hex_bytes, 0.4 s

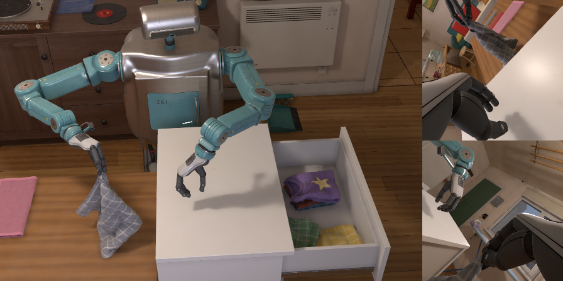R -375 1273 1363, 38 76 -53, 52 -65 -55, 0, tips 15 39 125, 21 50 126, 4 48 126. L -78 1327 1319, 18 97 -17, 97 -14 22, 30, tips 15 -24 125, 21 -70 125, 4 -69 125. Base. Camera 1600, -1 65 76, 100 2 0

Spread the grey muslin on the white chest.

85B9E75F581A712952FFF800800800800800800800800800800800800800800800ADE800800800800800800800800800800800800
